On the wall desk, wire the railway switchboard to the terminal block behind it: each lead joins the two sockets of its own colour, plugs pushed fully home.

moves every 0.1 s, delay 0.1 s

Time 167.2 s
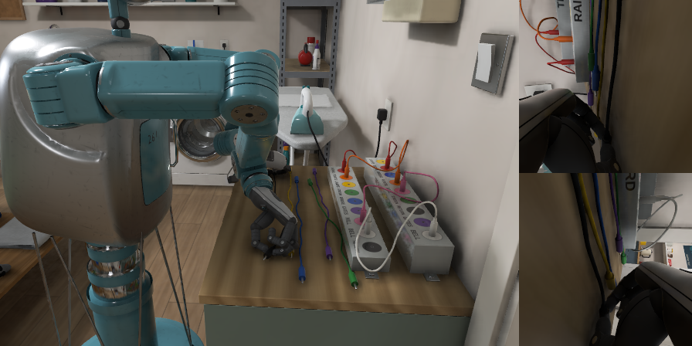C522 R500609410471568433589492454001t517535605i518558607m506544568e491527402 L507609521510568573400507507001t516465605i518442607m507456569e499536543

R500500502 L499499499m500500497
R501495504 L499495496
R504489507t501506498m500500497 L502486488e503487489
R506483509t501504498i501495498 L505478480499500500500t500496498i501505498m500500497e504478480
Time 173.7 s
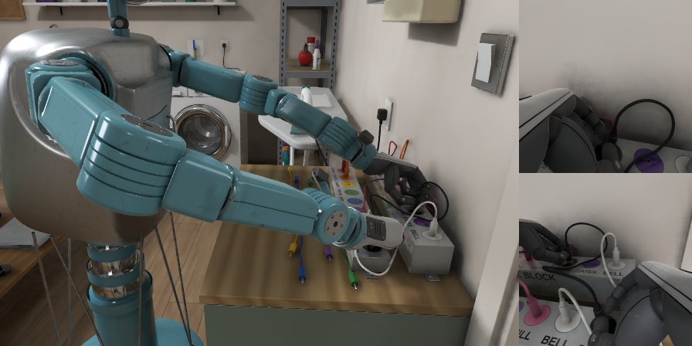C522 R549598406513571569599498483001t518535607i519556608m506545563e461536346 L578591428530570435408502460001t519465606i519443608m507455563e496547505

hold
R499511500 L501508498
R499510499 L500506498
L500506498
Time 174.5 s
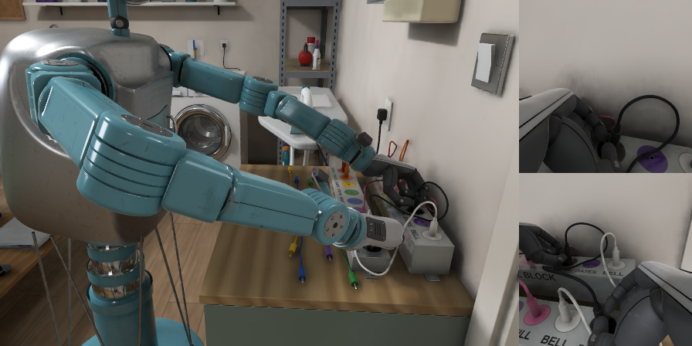C522 R549599406513571569599498483000t519535607i519556607m506545563e460537346 L577593429530570435409502460000t518464606i519444607m507455563e496548507

L500509497
Rt502519487i503484490
hold
Rt498493503i498508504m500499508 Lt502476483
R502502503t498487503i498513503 L500505498t501481489i503516490m500500503
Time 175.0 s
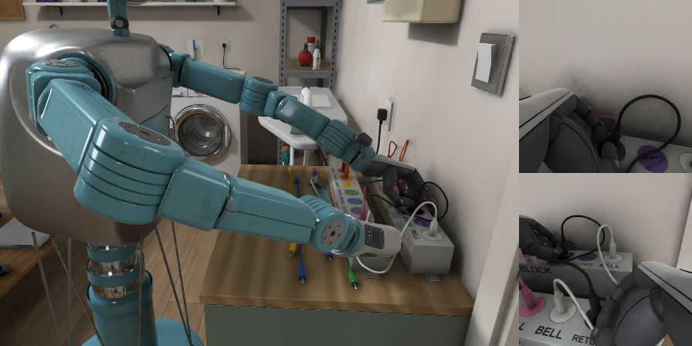C522 R548601405513571569599499483000t519541604i520551604m506545563e460538346 L577593429530570435409502460000t519464606i519444607m507455563e496548507

R501501502t498485504m500499507 L500502499t500494496i501503497m500501506
Rt498487503i498512504 Lt499504501i499494500m499501511
R501499501t498492502m500500502 L501501499t499506501i499492500
R501494502i500501501m500500504 L501495498t498507502i498491501m500500507
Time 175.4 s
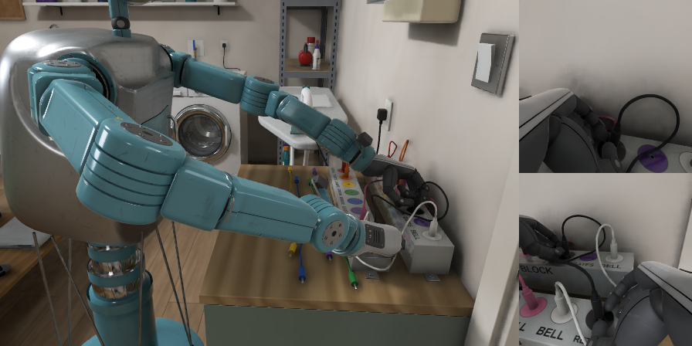C522 R548601406512571569599499484010t518528607i518563607m506543571e460538346 L577593429529570435408501460000t519464606i519443606m507456568e496548507

R502487504t500503498i501496498m500500503 L501489496t499503500i499496501m500500502
R502484506t501512495i501490496m500500499 L502487495
R502485506t502518492i502486493m500500497 L502487495i500501500
R502491504t502516493i502488494m500500497 L501492497i500501500
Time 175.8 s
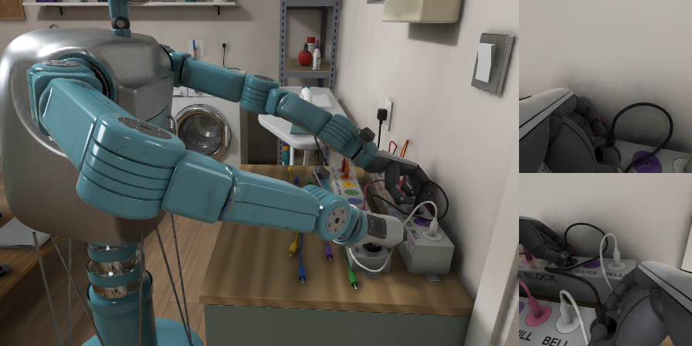C522 R549596407512571569599499484005t517531605i519559606m506543572e460536346 L578589428529571435408501460008t517470607i518436608m506457574e496546505

R501496501t500498501i499506503m500500502 L501498499
Rt501496501i499507503m500500502
Rt501495503i499508503
Rt500497502i499504501m500500502
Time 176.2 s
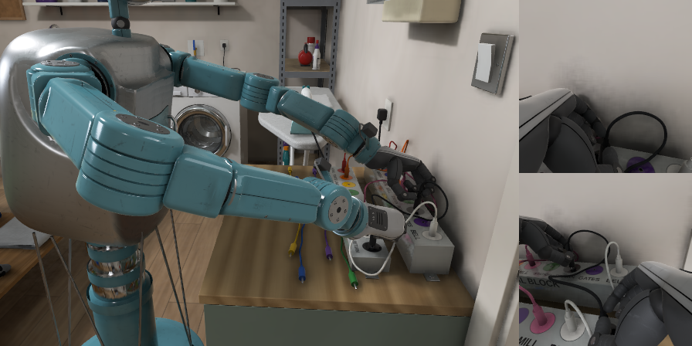C522 R549594408512571569599499484004t517533605i518561607m507543573e460536345 L578587427529571435408501460008t517470606i518437608m506457574e496545505

Ri500500499
R500502500i500498499
L500501500
hold
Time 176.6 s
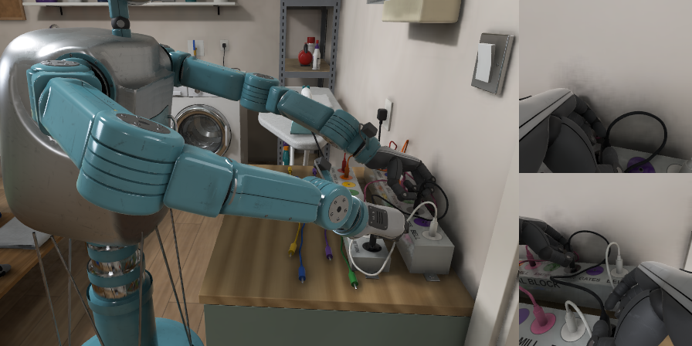C522 R549595408512571569599499484008t517530607i518564608m507543574e460536346 L578587427529571435408501460008t517470606i518437608m506457574e496545505

L500501500
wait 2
Rt500505500i500495500 L500500500t500495500i500505500
L500499500
hold
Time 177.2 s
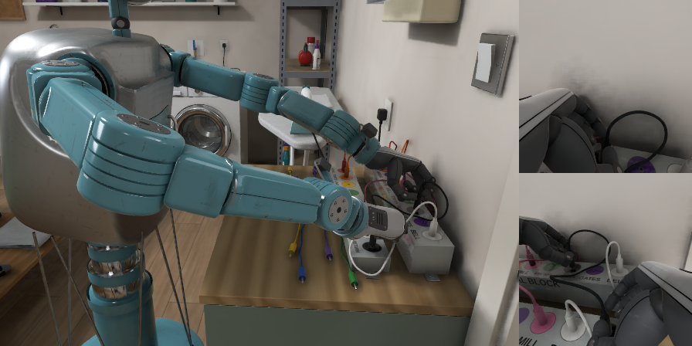C522 R549595408512571569599499484005t517532607i518561608m507543574e460536346 L578588427529571435408501460005t517468607i518438608m506457574e496545505

Ri500495500 Li501505500
Rt500497499i501495500 Li500505500
Ri500497500 Li500505500
Rt501507495i502493495m500500498 L499501501t501493496i502509495m500500499
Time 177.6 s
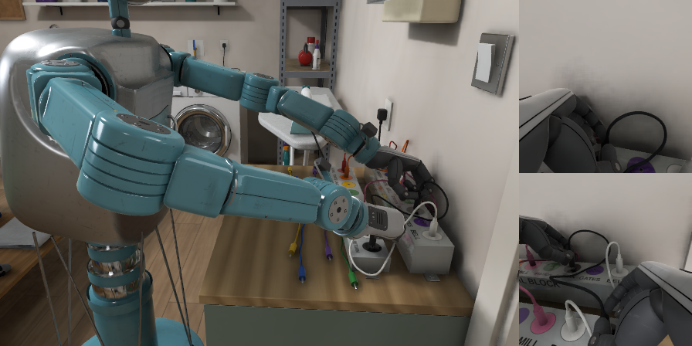C522 R549595408512571569599499484002t517533607i519556608m507543574e460536346 L578587427529571435408501460001t517465607i518443609m506457574e496545505

R499501499t502518491i503486489m500500497 L499502502t503482489i504517488m500500497
R498502498t503524486i505480484 L499503502t504475482i506523481
R498503498t503522487i504481485m500500497 L500504501t503478486i504520485m500500497
Rt502519489i504482488m500500497 Lt502482488i504517489m500500497
